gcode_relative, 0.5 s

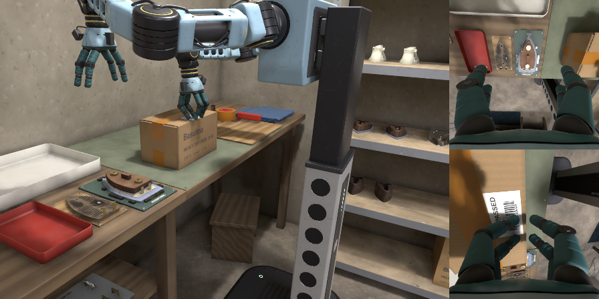R 372 58 176, -15 0 -99, -99 0 15, 15, tips 19 -15 130, 19 16 131, -19 16 131, -19 -14 130. L 451 392 331, 0 0 -100, 2 -100 0, 112, tips 19 65 131, 19 -66 131, -19 -65 131, -19 66 131. Base. Camera -299 1062 472, 45 -83 -33, -87 -49 3

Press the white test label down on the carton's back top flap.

T1 G91 G1 X26.0 Y-11.1 Z0.1 A0.0 B0.0 C0.0 S25.9
T1 M100 (thumb) 0.0 -3.4 1.2
T1 M100 (ring) 0.0 -3.1 0.8
T2 G91 G1 X0.3 Y0.3 Z-0.3
